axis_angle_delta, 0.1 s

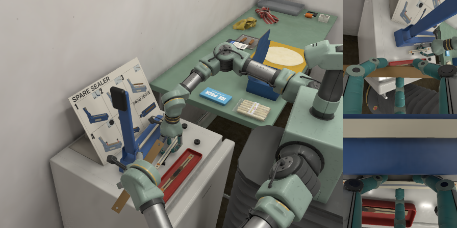R 514 -52 21, 0 0 -100, -47 -88 0, 40, tips 0 -35 147, 30 19 146, -12 7 148. L 466 290 203, 39 -60 -70, 31 -63 71, 46, tips 0 36 146, 31 -17 147, -19 -11 150. Base. Camera 102 903 968, 32 -74 -59, -90 -44 6

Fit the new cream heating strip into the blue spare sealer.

right position: 0.0 0.0 0.8; rotation: -0.75 -0.58 -0.31 0.1; gripper: 2.5; thumb: 0.0 0.1 0.0; index: -0.4 0.0 -0.1; middle: 0.6 -0.4 -0.3
left position: 0.0 0.0 0.0; rotation: 0.63 -0.77 0.05 0.1; gripper: 3.1; thumb: 0.0 -0.2 0.0; index: -0.4 -0.1 -0.1; middle: 0.8 0.5 -0.3
base: 0.0 0.0 0.0
